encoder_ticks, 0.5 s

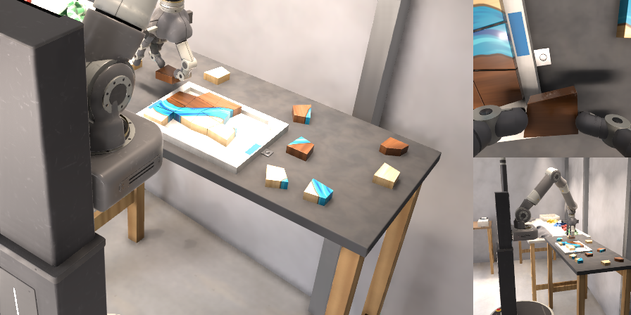R joints 3 35 31 110 -38 48 -48, 534 193 72, 0 1 -100, 20 98 1, 46, tips 0 -36 158, 30 97 176, 0 33 160, -30 105 172. Torso joints 771. Base. Camera -679 -729 926, 70 40 -59, 55 -83 9
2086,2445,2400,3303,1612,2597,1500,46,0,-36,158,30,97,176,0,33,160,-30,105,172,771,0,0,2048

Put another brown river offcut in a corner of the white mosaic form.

2160,2460,2395,3295,1599,2600,1377,31,0,-30,155,30,97,176,0,23,156,-30,104,172,771,0,0,2048
